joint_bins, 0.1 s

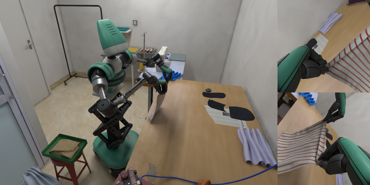R joints 60 52 -36 114 89 -73 -34, 486 -123 1086, 31 9 -95, 18 97 15, 0, tips 16 42 123, 22 51 126, 5 45 124, -13 47 121, -28 49 110. L joints 68 41 -48 123 48 -94 50, 487 93 1082, 10 -3 -99, -98 19 -10, 0, tips 17 -46 125, 22 -55 127, 4 -44 124, -13 -47 122, -27 -49 109. Torso joints 275. Base. Camera 703 -1200 1731, -30 81 -51, 94 34 -1

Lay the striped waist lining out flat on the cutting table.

129 128 124 125 126 133 126 0 128 128 128 128 128 128 128 128 128 128 128 128 128 128 128 127 127 126 124 124 131 127 0 128 128 128 128 128 128 128 128 128 128 128 128 128 128 128 128 128 128 128
